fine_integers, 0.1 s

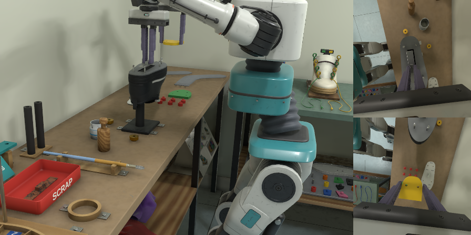R 432 -277 263, 0 0 -100, 100 1 0, 72. L 429 13 233, 0 0 -100, 100 -1 0, 11. Base. Camera -19 1282 485, 24 -91 -32, -96 -27 4
43186,-27745,26280,-22133,-22271,-23,7187,42850,1325,23297,-22240,-22128,-2,1089,0,0,0

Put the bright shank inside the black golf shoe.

43167,-27732,26288,-22135,-22274,-17,6583,42914,1377,22790,-22244,-22190,13,0,5,1,0
